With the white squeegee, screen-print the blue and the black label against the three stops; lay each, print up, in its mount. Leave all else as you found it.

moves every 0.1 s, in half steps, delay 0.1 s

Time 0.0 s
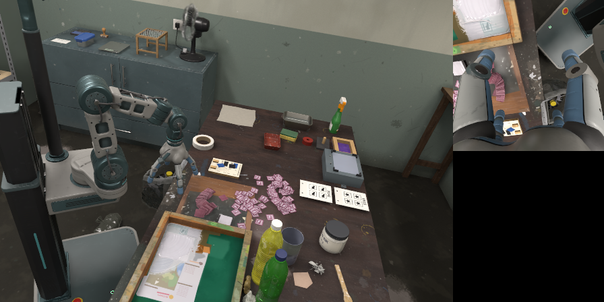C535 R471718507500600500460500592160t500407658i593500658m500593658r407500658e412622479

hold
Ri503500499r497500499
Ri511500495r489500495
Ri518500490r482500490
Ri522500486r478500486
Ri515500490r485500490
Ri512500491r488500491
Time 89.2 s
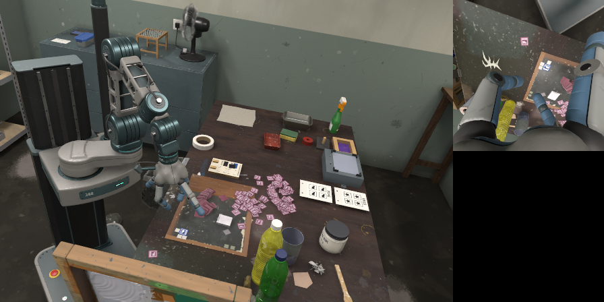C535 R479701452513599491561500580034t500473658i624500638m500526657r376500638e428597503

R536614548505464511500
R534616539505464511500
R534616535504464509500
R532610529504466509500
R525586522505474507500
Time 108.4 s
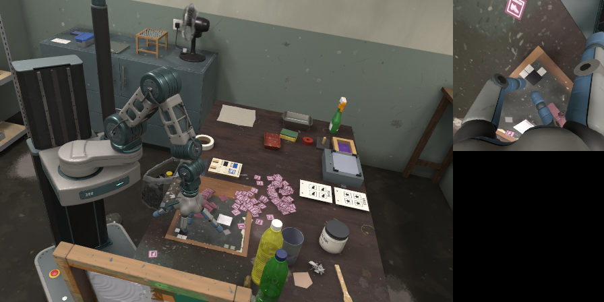C535 R491739465500600499520501598020t500480657i624500638m500519658r376500638e462610483

hold
R500500500
hold
hold
Rt500490499i495500504m500506499
Ri488500510
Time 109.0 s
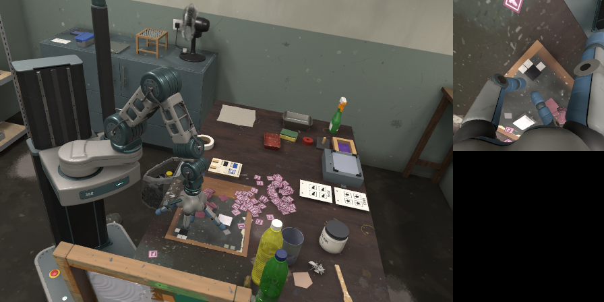C535 R492738466500600500520500598020t500480657i624500638m500519658r376500638e462610483

Rt500489499i488500509m500506499
Rt500486501i489500508m500506499
Ri493500505m500507500
Ri493500504m500508501
Rm500509501
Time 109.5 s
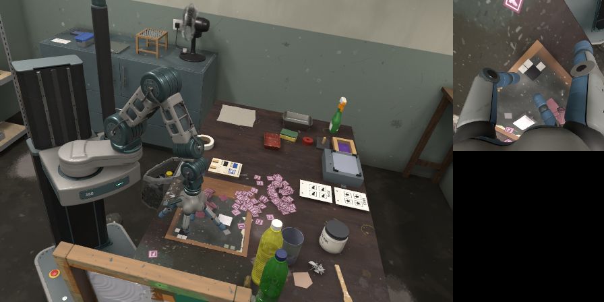C535 R492738466500600500520500598047t500462657i610500649m500528656r376500638e462610483

Rm500509501
Ri495500502m500508501
Ri495500502m500505500
Ri494500502m500503500
Ri494500502
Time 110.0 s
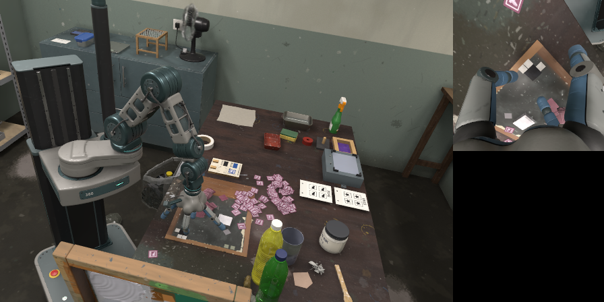C535 R492738466500600500520500598061t500459658i602500653m500540658r376500638e462610483

Ri494500502
R496490491499502498500i494500502
R492474474498510497500i494500502
R485450454497518492500i494500502
R480430436495526489500i495500501
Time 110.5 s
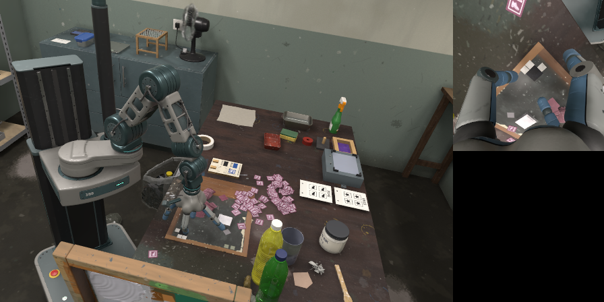C535 R492736463501600499523501597062t500459658i593500656m500541658r376500638e460608483

R475416425491530487500i495500501
R474412420491532487500i496500500
R473412419493532486500i496500500
R472412417493532486500i496500500
R471412418491532487500i495500500
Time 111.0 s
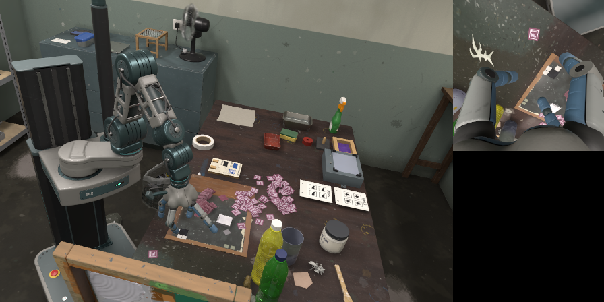C535 R486715444512599491548502588062t500459658i586500657m500541658r376500638e442599486

R469412419491534487500i494500500
R467412421493534486500i494500500
R464412420493534486500i494500500
R461412422491534487500i495500500
R461412425490536485500
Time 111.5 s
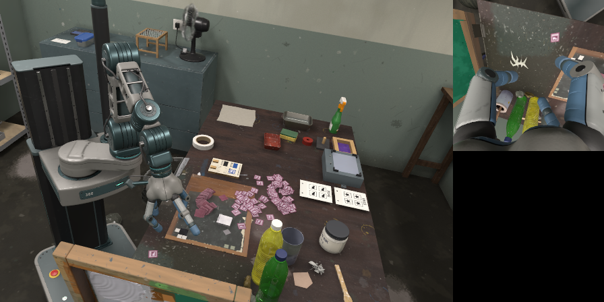C535 R477691422520596478573500568062t500459658i578500657m500541658r376500638e430597492

R456412426490536485500
R453414425491536484500
R453414425491536484500
R455414427490536485500
R455414427490534485500
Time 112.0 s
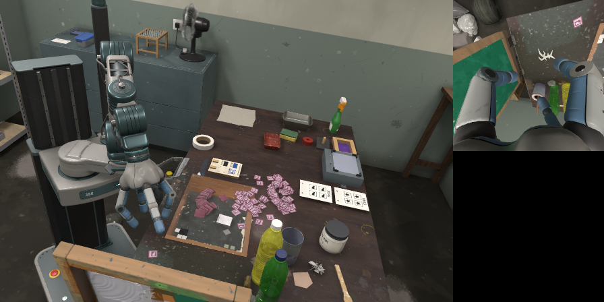C535 R466667402523590463591493541062t500459658i575500657m500541658r376500638e427597493

R455414427490534485500e509500477
R453414425491536484500
R456414429491536484500
R453414425489536484500
R453414425489536484500
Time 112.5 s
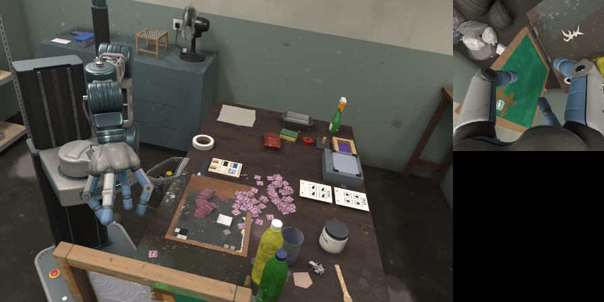C535 R454644383521583448598482511062t500459658i575500657m500541658r376500638e428597486

R457418423491534484500
R458428417495530486500
R463450407502522489500
R471480401512512492500
R478504404515504494500
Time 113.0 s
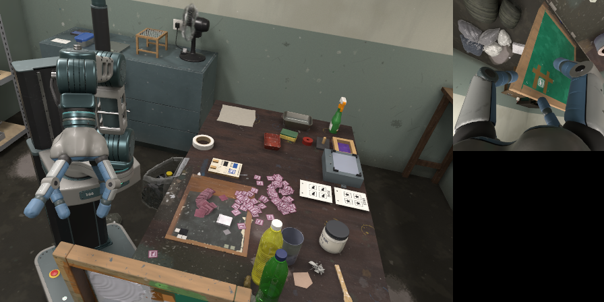C535 R442624361515578440594470484062t500459658i575500657m500541658r376500638e426597467

R483512419515500494500
R488510433514498495500
R488518447512498496500
R491534458511498498500
R499542477
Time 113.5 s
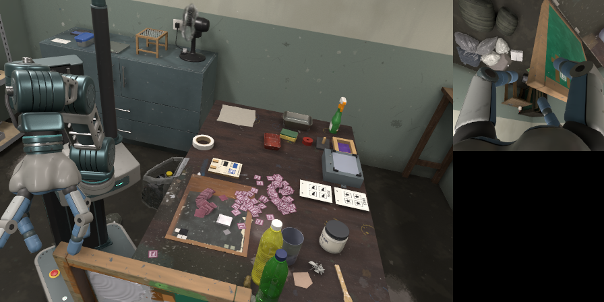C535 R437626341516585450592469477063t500459658i575500657m500541658r376500638e413602434

R504542495
R503530505
hold
R498504501
hold
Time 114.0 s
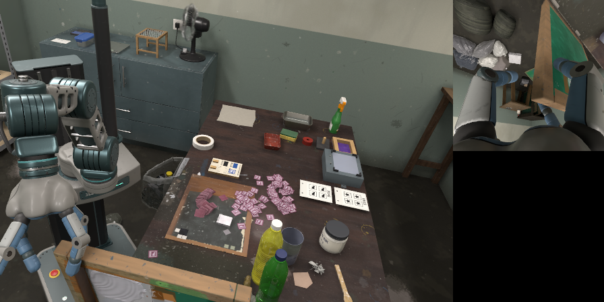C535 R437634338517586453592469477063t500459658i575500657m500541658r376500638e416603434

hold
R508496526498496501500m500499500
R515494553495494503500m500498499
R524492588495492506500
R529496609493492507500
